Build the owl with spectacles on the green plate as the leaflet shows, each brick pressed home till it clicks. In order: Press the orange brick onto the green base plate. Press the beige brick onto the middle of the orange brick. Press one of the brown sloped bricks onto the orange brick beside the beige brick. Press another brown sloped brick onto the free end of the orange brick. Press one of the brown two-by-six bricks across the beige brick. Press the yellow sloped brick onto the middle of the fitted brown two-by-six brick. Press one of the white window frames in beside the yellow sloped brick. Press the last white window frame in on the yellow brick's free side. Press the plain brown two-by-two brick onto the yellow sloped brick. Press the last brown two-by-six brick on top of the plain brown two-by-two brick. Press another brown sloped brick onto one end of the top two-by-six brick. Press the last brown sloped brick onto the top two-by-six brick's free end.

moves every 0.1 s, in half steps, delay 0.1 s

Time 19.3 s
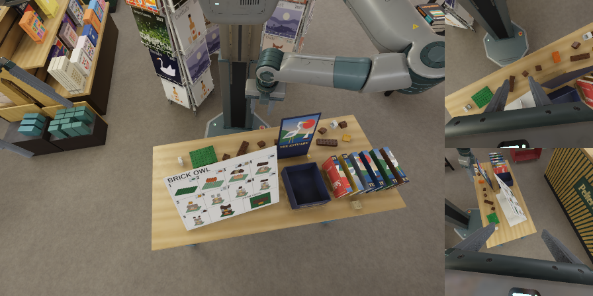C562 R401592314555582483471500404128e358555409 L538668380502598518599500488052e618588348

L625592549487476501500
L632588534480484500500
L637586524477490500500e628518610
L640584516472494499500e623506617
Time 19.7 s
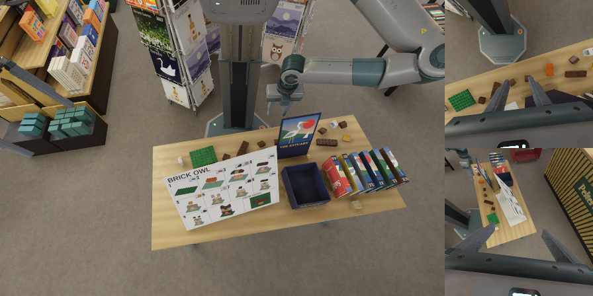C562 R401592314555582483471500404128e358555409 L562685387500600507600500501052e639596365

L640584510469498499500e616498621
L637584504467500501500e605492624
L630584500467502501500
L605572497472504499500
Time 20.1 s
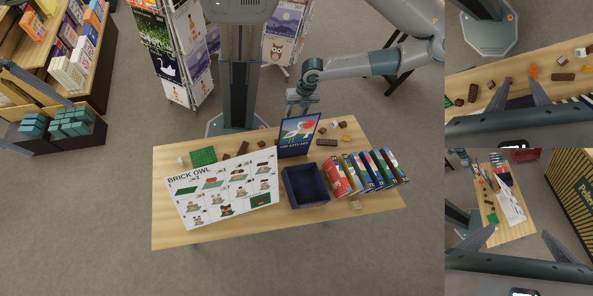C562 R401592314555582483471500404128e358555409 L581697387500600492600500501052e658595385

L576560496480504500500e546506583
L545538495487504498500e527512560
hold
hold
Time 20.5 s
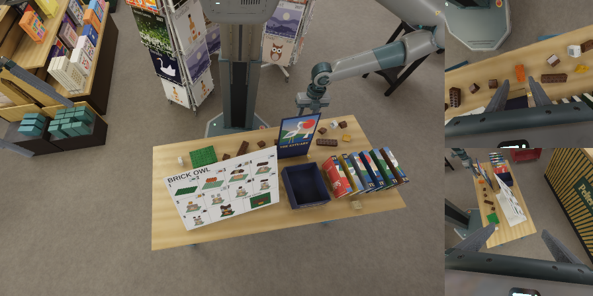C562 R401592314554582483471500404128e359555408 L591705386500599483600500499052e664596396

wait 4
L500500503
L501498504
hold
hold
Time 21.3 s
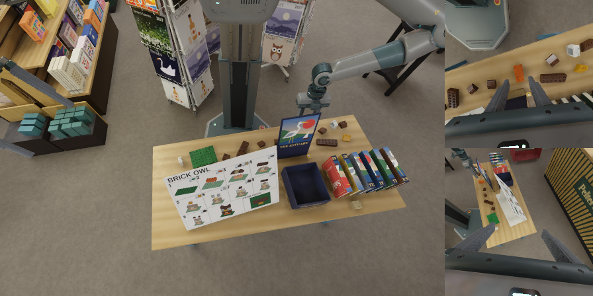C562 R401592314554582483471500404128e358555409 L591705387500598483600500499052e664596397

hold
L501506501e501510510
L500516500500498500500e501520516
L501530499e500530523
L502538496e498534527
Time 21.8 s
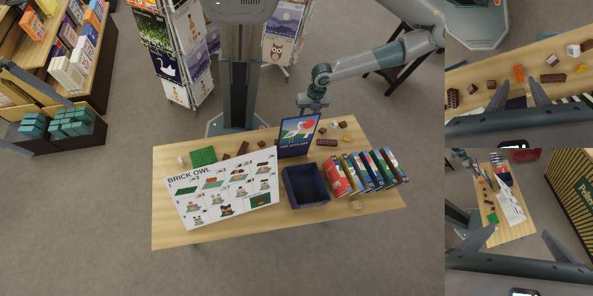C562 R401592314554582483471500404128e359555409 L591707386500598483600499499052e664598399

L503548494e497540531
L502554493e495546535
L502560493e491552539
L502564490e489554541
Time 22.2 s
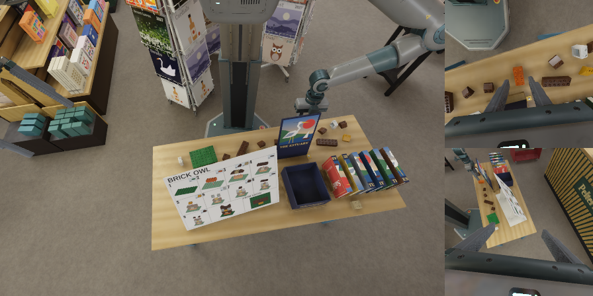C562 R401592314555582483471500404128e359555409 L591715385500599483600500500052e663606405

L500558492e488550537
L502550493e489540529
L502530496e493526518
hold
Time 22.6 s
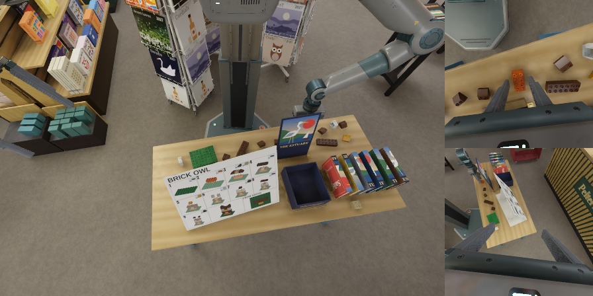C562 R401592314554582483471500404128e359555408 L591725383500599483600500500052e661613410

L500504500
hold
hold
L501500501499500501460
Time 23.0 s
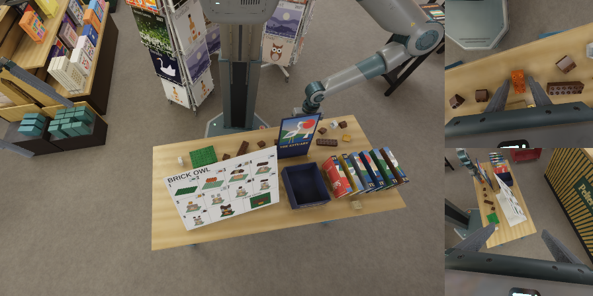C562 R401592314554582483471500404128e359555408 L591725383500598483600500500052e661613410

L501500501499500501460
L501498501500500500460
L501498501500500500490
L501498501500500500490
L500500503500500500490
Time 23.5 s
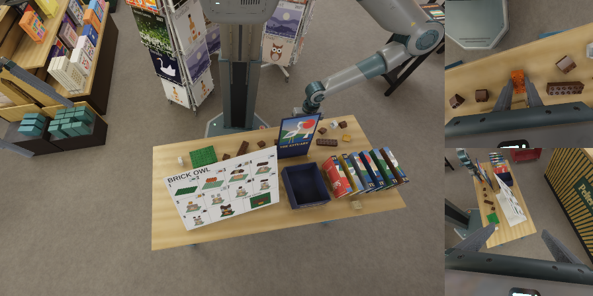C562 R401592314554582483471500404128e359555408 L591725383500598483600500500031e661613410

L500490503
L498474507
L479458504500506500500
L445450497499516501500
L405450491497528500500
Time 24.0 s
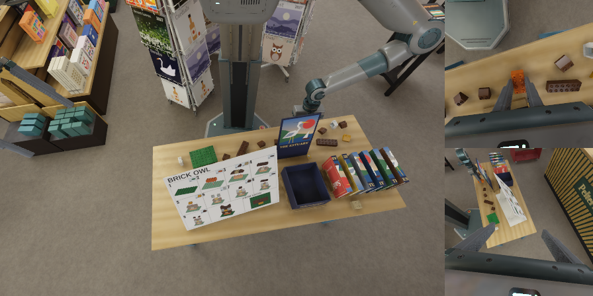C562 R401592314554582483471500404128e359555408 L587719383499598482600500495031e661612410

L373458486497538500500
L355468484497544500500
L343478484497550500500
L340488487499552501500
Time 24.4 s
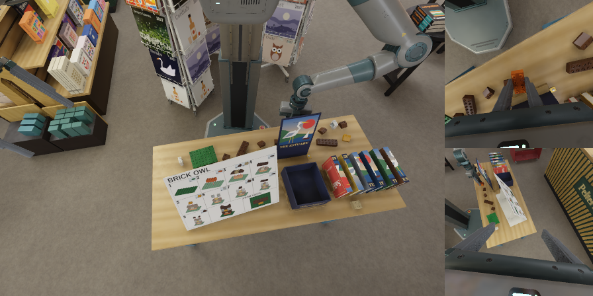C562 R401592314554582483471500404128e359555408 L566715381495598481597500474031e650623401

L339494488499552501500
L340494487499550501500
L342492485499548501500
L343486484499544501500
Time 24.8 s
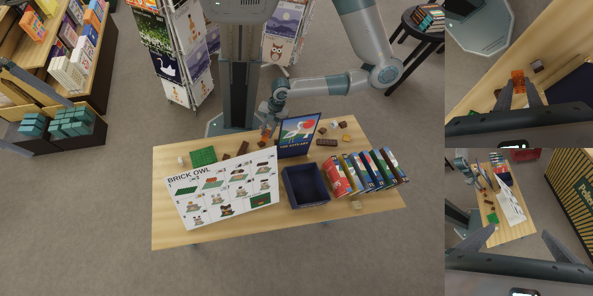C562 R401592314554582483471500404128e359555409 L540714378490598483585500448031e631633388

L346478478500540500500
L348468474501536501500
L351462469503534500500
L354462466501532499500
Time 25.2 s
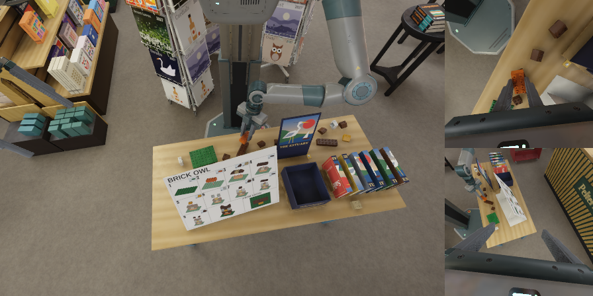C562 R401592314554582483471500404128e358555409 L515710374486598486572500430031e608637375

L354466460501532499500
L354478457501536499500e358482442
L355494453501540499500e360478452
L358514453500544500500e364478465
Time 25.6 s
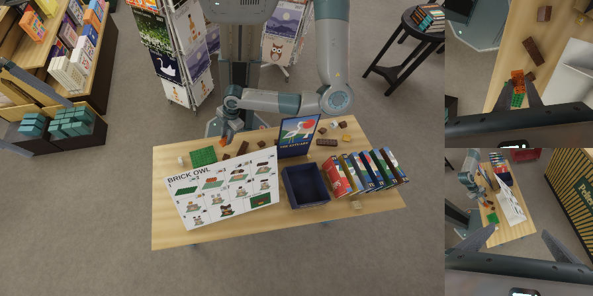C562 R401592314554582483471500404128e358555409 L491706367486598490557500418031e585634365

L362534452500548500500e366476473
L383546459499544501500e383482488
L412548468499536501500e407484492
L447542479499524501500e437484492
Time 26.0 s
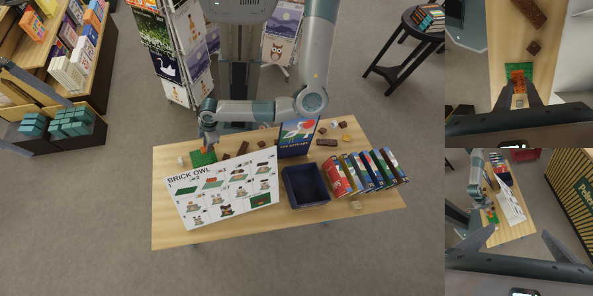C562 R401592314555582483471500404128e358555409 L469714359484599495533500405031e565631362

L473534490e462482489
L493522496e480488491
L500510500e490492496
hold
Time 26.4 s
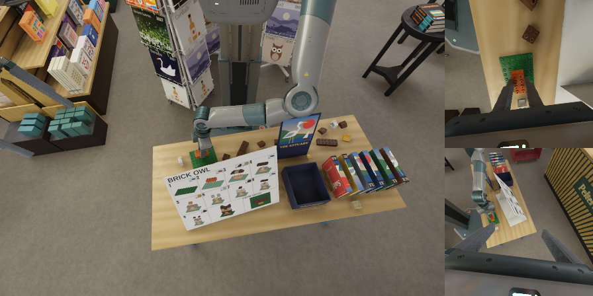C562 R401592314554582483471500404128e358555409 L467718358484599495529500404031e560629360

hold
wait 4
L504498502
hold
hold
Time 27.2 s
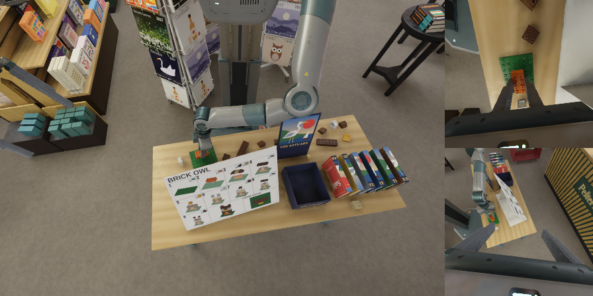C562 R401592314555582483471500404128e358555409 L467718358484599495529500404031e560629360

hold
L504504502
L506512503
L506518503
L503520503
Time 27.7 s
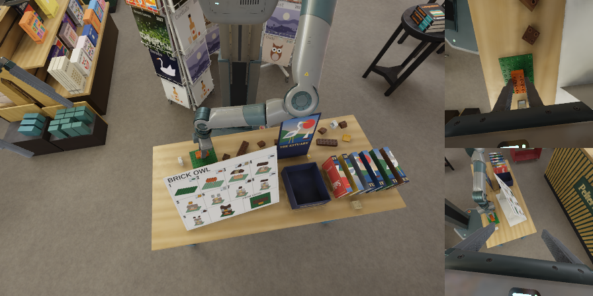C562 R401592314555582483471500404128e358555409 L467719358484599495529500404031e561629361

L501518501
L501514501
L501512501
L501512501
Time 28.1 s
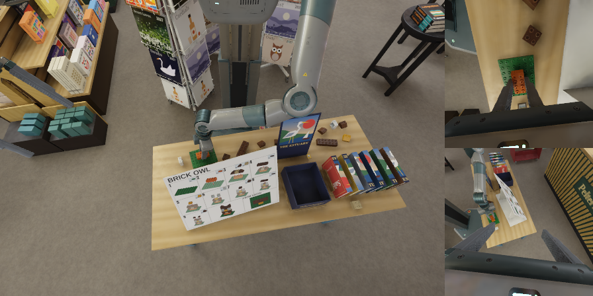C562 R401592314555582483471500404128e358555409 L467722358484599495529500404031e560630362

L503516503
L503518503e492498500
L503522503e489494497
L504526502e486492494
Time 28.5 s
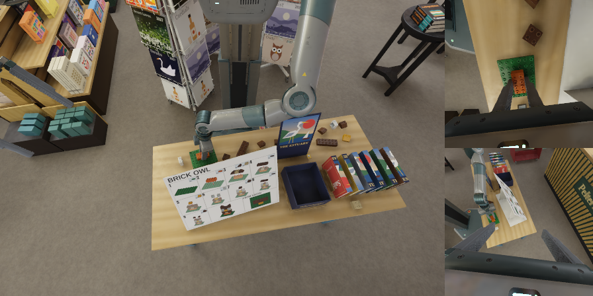C562 R401591314554582483471500404128e358555409 L467723358483598495529500404031e559630361

L504528502e487498501
L504528502e490502504
hold
L504524502
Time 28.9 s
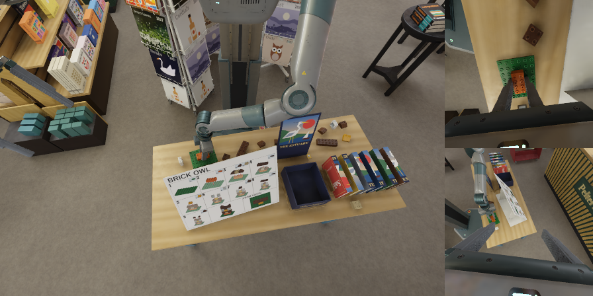C562 R401592314555582483471500404128e359555408 L467724358483598495529500404031e559628360

L504514502
L504504502
L504502502
hold
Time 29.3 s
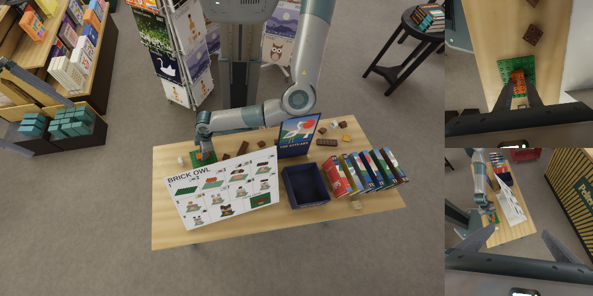C562 R401592314555582483471500404128e359555408 L467724358483598495529500404031e559628360

hold
hold
hold
hold
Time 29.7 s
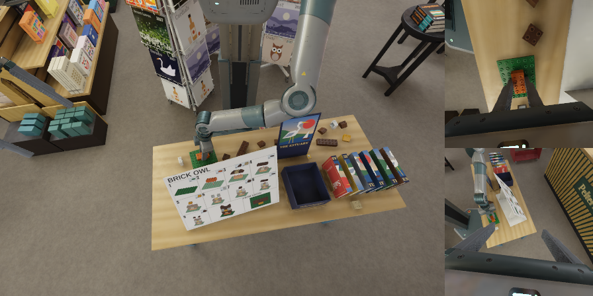C562 R401592314555582483471500404128e358555409 L467724358483598495529500404031e559628360

L503500503500500500522
hold
L503500503
hold
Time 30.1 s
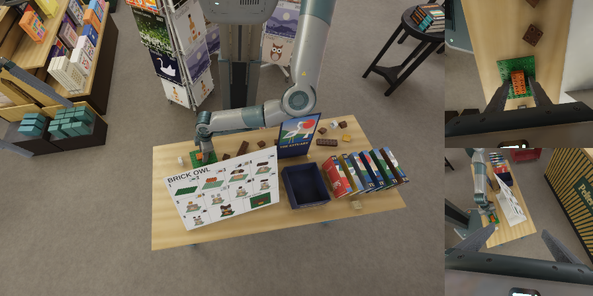C562 R401592314555582483471500404128e358555409 L467724358483598495529500404053e559628360

L503488503
L503470503
L507440499500498500500
L516408496500494500500
L536382491501486499500
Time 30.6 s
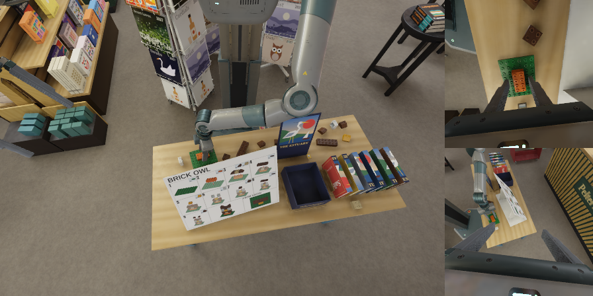C562 R401592314555582483471500404128e358555409 L468717358483598495530500405053e561625357

L560366484501476499500e562448457
L583362476501464499500e581448461
L602364471501456499500e594448465
L615372467502448496500e601450472
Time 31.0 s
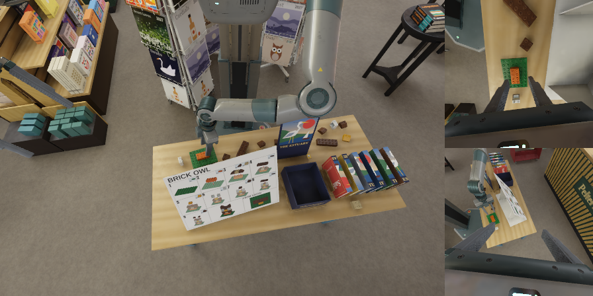C562 R401592314555582483471500404128e358555409 L479695355484598492546500411053e574616350

L627380467503440497500
L634388466503434497500
L639394466503426497500
L646402468504418496500
